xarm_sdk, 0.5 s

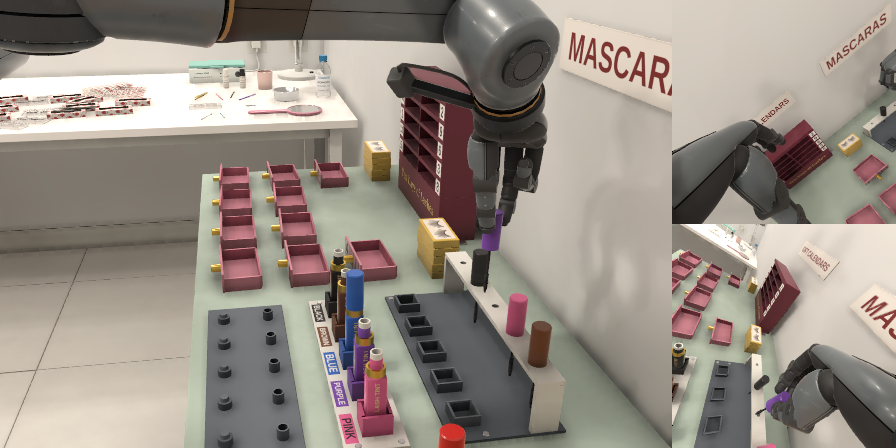R 688 -275 173, 0 0 -100, 53 85 0, 10, tips 17 32 123, 25 58 124, 6 59 124, -13 41 58. L 544 114 390, 0 0 -100, -100 0 0, 96, tips 17 13 122, 29 -106 123, 6 -107 125, -18 -107 121. Base. Camera 442 -925 448, 11 91 -39, 99 -12 0
right.set_servo_cartesian([688.0, -274.6, 173.3, -179.9, 0.2, 148.2])
right.set_gripper_position(92)
right.move_thumb(17.3, 31.8, 123.4)
right.move_index(24.5, 58.4, 124.0)
right.move_middle(5.6, 59.1, 124.5)
right.move_ring(-13.4, 41.4, 57.6)
left.set_servo_cartesian([544.0, 113.9, 390.1, 179.9, 0.0, -90.0])
left.set_gripper_position(850)
left.move_thumb(16.9, 12.7, 122.0)
left.move_index(29.1, -106.0, 123.5)
left.move_middle(5.6, -106.9, 124.6)
left.move_ring(-18.0, -107.0, 121.0)
base.move(0.0, 0.0, 0.0)

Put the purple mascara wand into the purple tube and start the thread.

right.set_servo_cartesian([588.9, -314.4, 200.3, -180.7, -0.4, 161.4])
right.set_gripper_position(0)
right.move_thumb(17.3, 43.3, 119.9)
right.move_index(24.5, 54.0, 122.9)
right.move_middle(5.6, 51.5, 121.5)
right.move_ring(-13.4, 42.5, 56.6)
left.set_servo_cartesian([543.2, 113.4, 390.4, 180.0, 0.0, -90.0])
base.move(-0.2, 0.0, 0.0)
